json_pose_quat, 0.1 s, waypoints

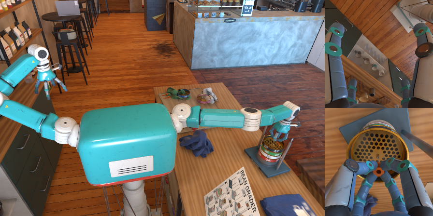R -8 -846 203, 1 0 -100, -52 86 0, 10, tips 0 -12 121, 12 0 121, 0 11 120, -12 0 120. L 332 374 462, 0 0 -100, 0 -100 0, 126, tips 0 73 123, 73 0 123, 0 -73 123, -73 0 123. Base. Camera -751 13 1073, 79 -18 -59, -21 -98 2
{"right": {"position": [-0.008, -0.846, 0.203], "rotation": [0.005, -0.269, 0.963, 0.000], "gripper": 0.010, "thumb": [0.000, -0.012, 0.121], "index": [0.012, 0.000, 0.121], "middle": [0.000, 0.011, 0.120], "ring": [-0.012, 0.000, 0.120]}, "left": {"position": [0.332, 0.374, 0.462], "rotation": [0.001, 1.000, 0.001, 0.001], "gripper": 0.126, "thumb": [0.000, 0.073, 0.123], "index": [0.073, 0.000, 0.123], "middle": [0.000, -0.073, 0.123], "ring": [-0.073, 0.000, 0.123]}, "base": [0.000, 0.000, 0.000]}

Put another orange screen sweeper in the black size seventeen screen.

{"right": {"position": [-0.006, -0.846, 0.181], "gripper": 0.000, "thumb": [0.000, 0.013, 0.102], "index": [-0.025, 0.000, 0.083], "middle": [0.000, -0.024, 0.089], "ring": [0.024, 0.000, 0.088]}, "left": {"position": [0.333, 0.374, 0.462], "rotation": [0.000, 1.000, 0.000, 0.000]}}
